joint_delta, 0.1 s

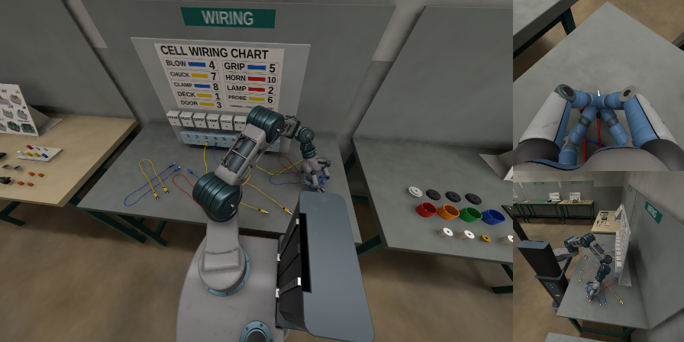R joints 77 44 55 78 54 45 -157, -289 -397 44, -40 45 -80, 90 4 -43, 7, tips 0 -11 152, 7 0 151, 0 15 154, -15 0 155. Torso joints 591. Base. Head -83 52. Camera -51 88 736, 7 -62 -78, -99 -12 0

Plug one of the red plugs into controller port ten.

R483535440511482535533493t500511493i483500487m500473482r527500482 B500500500
